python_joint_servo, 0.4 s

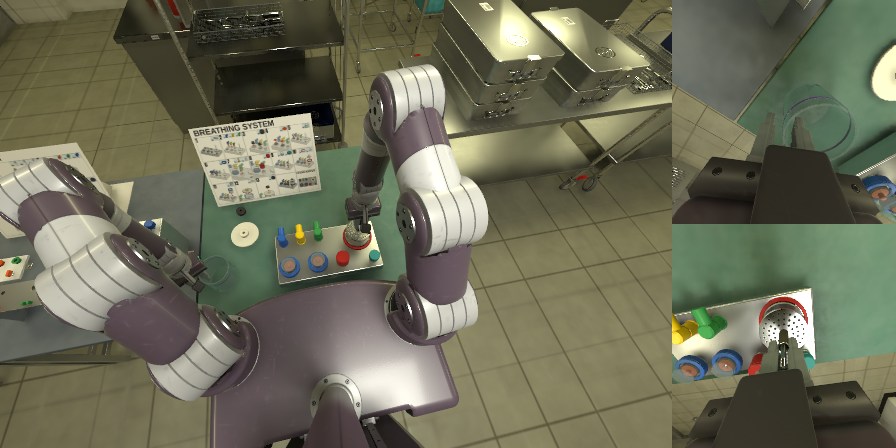R joints -4 33 23 115 1 8 3, 374 -164 159, 0 0 -100, 0 -100 0, 15. L joints 35 41 32 107 3 -1 -8, 309 360 92, 0 0 -100, 49 -87 0, 26. Torso joints 851. Base. Camera 6 -11 888, 46 -9 -88, -20 -98 0
right.servo_j([-0.075, 0.580, 0.406, 2.006, 0.022, 0.148, 0.058])
right.gripper.move(0.015)
left.servo_j([0.602, 0.717, 0.559, 1.872, 0.053, -0.014, -0.140])
left.gripper.move(0.026)
torso.move(0.851)
base.move(0.000, 0.000, 0.000)

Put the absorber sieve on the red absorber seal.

right.servo_j([-0.073, 0.674, 0.442, 1.951, 0.037, 0.069, 0.040])
right.gripper.move(0.007)
left.servo_j([0.601, 0.727, 0.541, 1.885, 0.073, -0.019, -0.159])
